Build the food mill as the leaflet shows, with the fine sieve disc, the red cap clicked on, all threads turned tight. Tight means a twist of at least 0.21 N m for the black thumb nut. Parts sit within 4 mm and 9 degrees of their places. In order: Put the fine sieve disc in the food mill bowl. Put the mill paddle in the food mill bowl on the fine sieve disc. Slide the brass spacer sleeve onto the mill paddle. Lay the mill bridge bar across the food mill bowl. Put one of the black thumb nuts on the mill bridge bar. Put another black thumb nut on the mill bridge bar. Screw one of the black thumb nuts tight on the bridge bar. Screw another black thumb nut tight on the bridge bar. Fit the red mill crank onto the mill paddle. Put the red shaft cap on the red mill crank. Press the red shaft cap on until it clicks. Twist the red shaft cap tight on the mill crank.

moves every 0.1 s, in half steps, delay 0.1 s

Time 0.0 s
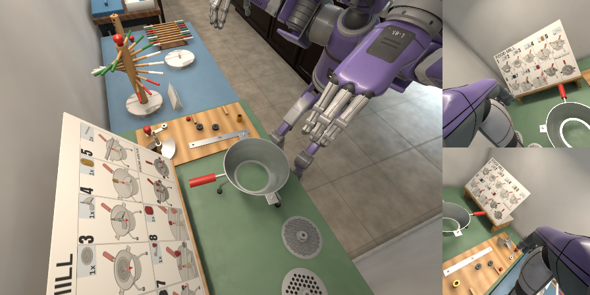C555 R513567413500600501427500432096t515488623i521606624m504606625r487607622e511561489 L551562313500600500573500568096t515512623i521394624m504394625r487393622e633553321

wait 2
Li501500500r500511501
Li502500500m501500500r500542494
Li502500500m502500500r502563467
Lr503550448
Lr502522457
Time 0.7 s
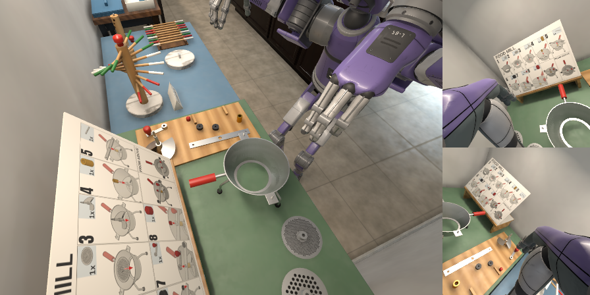C555 R513567413500600500427500432096t515488623i521606624m504606625r487607622e511561489 L551562313500600500573500568096t515512623i523395624m505394625r488439612e633553321

Lr501502478
Lr500500492
Lr500499496
Lr500500498
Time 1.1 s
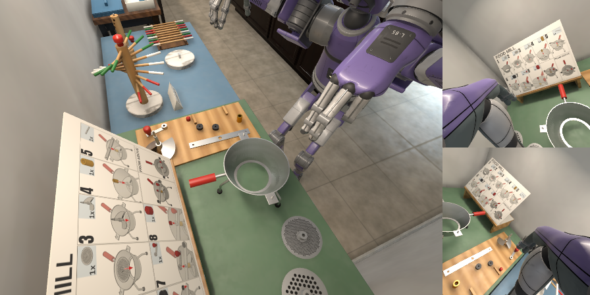C555 R513567413500600500427500432096t515488623i521606624m504606625r487607622e511561489 L551562313500600500573500568096t515512623i523394624m506394625r490460568e633553321

Ri501500500r500489501
Ri502500500m501500500r500458494
Ri502500500m502500500r502437467
Rm502500500r503451448
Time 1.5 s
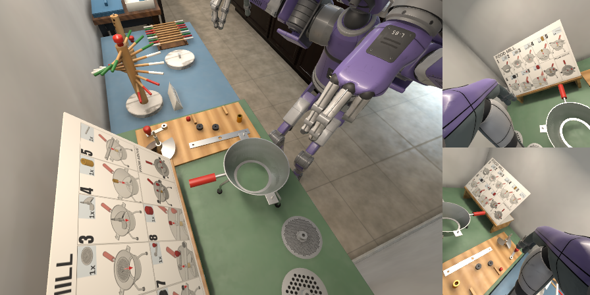C555 R513567413500600500427500432096t515488623i523605624m505606625r487575620e511561489 L551562313500600500573500568096t515512623i523394624m506394625r490460566e633553321

Rr502479458
Rr501497480
Rr500499493
Ri500498501r500500495 Li501502501
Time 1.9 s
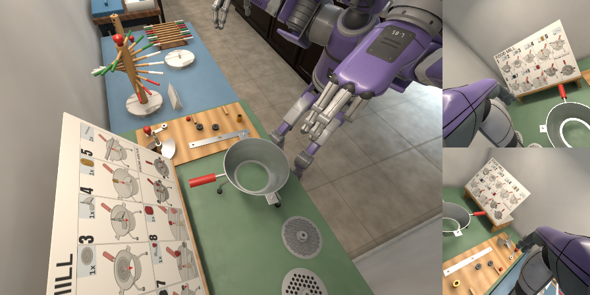C555 R513567413500600500427500432096t515488623i523606624m506606625r490540570e511561489 L551562313500600500573500568096t515512623i523394624m506394625r490460566e633553321

R500508491500498500500t500506501i500491501m500494500 L502516495t500494501i500509501m500506500
R497520477500496500500t500511501i500486501m500488500 L506544485t500489501i500514501m500512500
R495532461500492500500t500512501i501488500m500488500 L511570474t500488501i500512500m500512500
R496540450500490500500t500513500i501490500m500488500 L514588467t500487500i500510500m500512500
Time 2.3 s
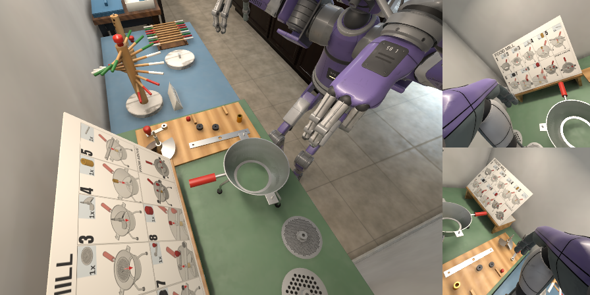C555 R512570410500600500428500430084t515496624i523593626m506597625r490540566e510562488 L552568311500600500573500568084t515504624i523407626m506403625r490460566e634556319

R495546446500490500500t500512500i500489500m500488500 L517596466t500488500i500511500m500512500
R494548443500490500500t500513500i500489500m500488500 L518600464t500487500i500511500m500512500e542550484
R493550442500490500500t500513500i500489500m500488500 L516600463500502500500t500487500i500511500m500512500e542546488
R493550440498488499500t500505500i500498500m500498500 L515598465t500489500i500512500m500512500e539546491
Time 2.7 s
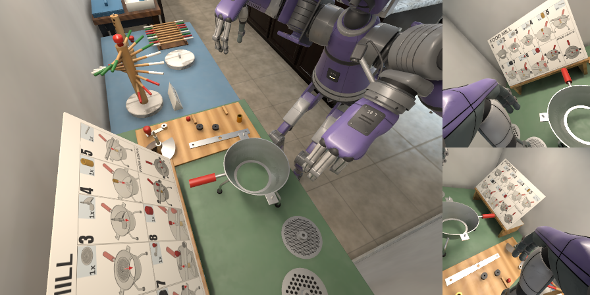C555 R511580398500600501434501425054t515512624i524580626m506582625r490540566e507564482 L555589303500600500573500568054t515488624i523420626m506418625r490460566e643567315

R493550440497488501500t501518497i499491498m500491498r500501498 L518600464t500490500i500505500m500511500e534544493
R494548443499490502500t500501500i500497500m500495500r500501500 L518598464t500498500i500505500m500505500
R495550441500488500500t500503500i500496500m500497500 L517600466t500497500m500503500
R495550441498488499500t501516497i499491499m500491498r500500498 L515598465i500503499m500502499
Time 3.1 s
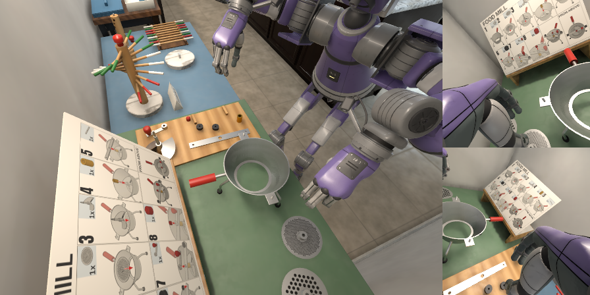C555 R510591385500600501441501419036t515522624i523573625m506574625r490541565e505567474 L559611295500600500574500568035t515479624i523429626m506429625r490460566e650577313

R494548443498490499500t500498500i500501500m501500500r500499500 L515596465t501488497i500507498m500507498r500500498
R493550442500490500500m500502501 L517600466t500498500i500501500m500501500r500500501
R495546447499490502500t499489502e496512463 L517596466i500498501m501498501r500500501e514528502
R496542450497490501500 L515594465500502500500r500500501
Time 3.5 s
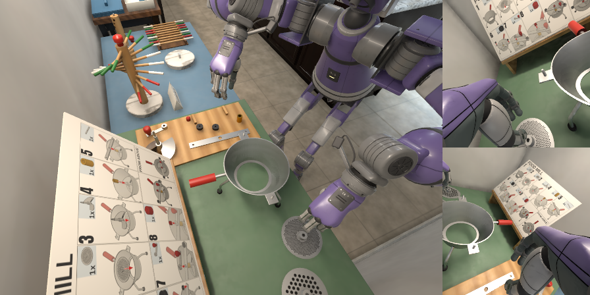C555 R508602372500600501448501415036t515522624i523573625m506574625r490540565e503572465 L562633288500600500574500567025t515473624i523433625m506433625r490460566e655586313

R495532461498492499500 L512576473
R496526470500494500500 L511562479t500501500
R499514482 L508536486
R501506494
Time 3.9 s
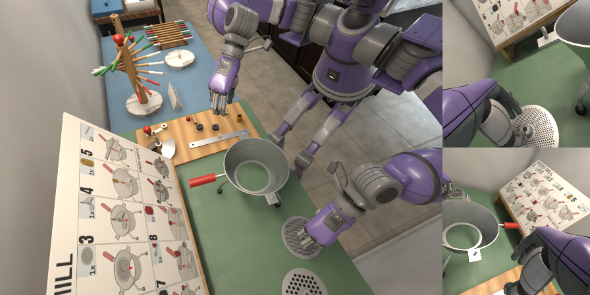C555 R507609364500600501453501412040t515519625i524574625m506574625r490540566e502574459 L565648282500600500575499567030t515476624i523431626m507430625r490460566e657592314

L500502500
hold
hold
L500510500
